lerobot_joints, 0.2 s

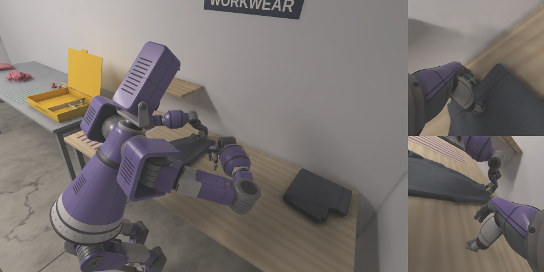R joints 98 50 -74 114 79 -58 -2, 477 -72 911, 0 0 -100, 44 90 0, 60, tips 15 9 124, 21 84 126, 4 84 125, -13 85 122. L joints 84 34 -55 69 36 -65 43, 673 249 816, -4 -1 -100, -97 -22 5, 52, tips 15 -13 125, 21 -81 125, 4 -80 125, -13 -81 121. Torso joints 400. Base. Camera -180 -687 1639, 58 62 -53, 76 -65 7
{"right_j1.pos": 97.6, "right_j2.pos": 49.7, "right_j3.pos": -74.4, "right_j4.pos": 113.8, "right_j5.pos": 78.8, "right_j6.pos": -57.5, "right_j7.pos": -2.4, "right_grip.pos": 63, "right_thumb_x.pos": 14.9, "right_thumb_y.pos": 9.1, "right_thumb_z.pos": 124.4, "right_index_x.pos": 21.1, "right_index_y.pos": 84.5, "right_index_z.pos": 125.6, "right_middle_x.pos": 4.0, "right_middle_y.pos": 84.3, "right_middle_z.pos": 125.5, "right_ring_x.pos": -12.6, "right_ring_y.pos": 84.6, "right_ring_z.pos": 121.5, "left_j1.pos": 84.4, "left_j2.pos": 33.7, "left_j3.pos": -55.2, "left_j4.pos": 68.6, "left_j5.pos": 36.4, "left_j6.pos": -65.2, "left_j7.pos": 43.4, "left_grip.pos": 55, "left_thumb_x.pos": 14.8, "left_thumb_y.pos": -13.4, "left_thumb_z.pos": 124.9, "left_index_x.pos": 21.5, "left_index_y.pos": -81.3, "left_index_z.pos": 125.1, "left_middle_x.pos": 4.1, "left_middle_y.pos": -80.2, "left_middle_z.pos": 125.0, "left_ring_x.pos": -12.6, "left_ring_y.pos": -81.0, "left_ring_z.pos": 121.4, "t1.pos": 399.6, "forward.pos": 0.0, "left.pos": 0.0, "turn_left.pos": 0.0}

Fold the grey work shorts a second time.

{"right_j1.pos": 97.7, "right_j2.pos": 49.6, "right_j3.pos": -74.4, "right_j4.pos": 113.7, "right_j5.pos": 78.8, "right_j6.pos": -57.6, "right_j7.pos": -2.4, "right_grip.pos": 63, "right_thumb_x.pos": 15.1, "right_thumb_y.pos": 9.2, "right_thumb_z.pos": 124.4, "right_index_x.pos": 21.0, "right_index_y.pos": 84.6, "right_index_z.pos": 125.6, "right_middle_x.pos": 4.0, "right_middle_y.pos": 84.5, "right_middle_z.pos": 125.5, "right_ring_x.pos": -12.6, "right_ring_y.pos": 84.7, "right_ring_z.pos": 121.6, "left_j1.pos": 84.1, "left_j2.pos": 33.8, "left_j3.pos": -55.3, "left_j4.pos": 68.9, "left_j5.pos": 36.1, "left_j6.pos": -65.1, "left_j7.pos": 43.7, "left_grip.pos": 46, "left_thumb_x.pos": 14.8, "left_thumb_y.pos": -17.4, "left_thumb_z.pos": 123.9, "left_index_x.pos": 21.5, "left_index_y.pos": -76.3, "left_index_z.pos": 125.1, "left_middle_x.pos": 4.1, "left_middle_y.pos": -75.2, "left_middle_z.pos": 125.0, "left_ring_x.pos": -12.6, "left_ring_y.pos": -76.0, "left_ring_z.pos": 121.4, "t1.pos": 399.4, "forward.pos": 0.0, "left.pos": 0.0, "turn_left.pos": 0.0}
